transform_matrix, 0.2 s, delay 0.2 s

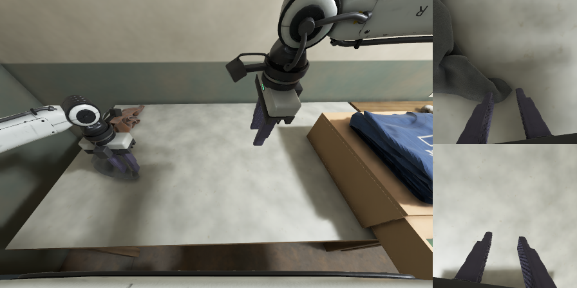R 437 -113 1051, 17 0 -99, 98 2 17, 44. L 438 325 867, 0 0 -100, 2 -100 0, 39. Base. Head 0 49. Camera 148 0 1333, 66 0 -75, 0 -100 0
right matrix: -0.022 0.985 0.173 0.437 1.000 0.022 0.000 -0.113 -0.003 0.172 -0.985 1.051; gripper: 0.044
left matrix: 1.000 0.018 -0.003 0.438 0.018 -1.000 0.000 0.325 -0.003 0.000 -1.000 0.867; gripper: 0.039
base: 0.000 0.000 0.000
head: 0.001 0.848

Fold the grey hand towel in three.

left matrix: 1.000 0.018 0.001 0.438 0.018 -1.000 -0.001 0.325 0.001 0.001 -1.000 0.835
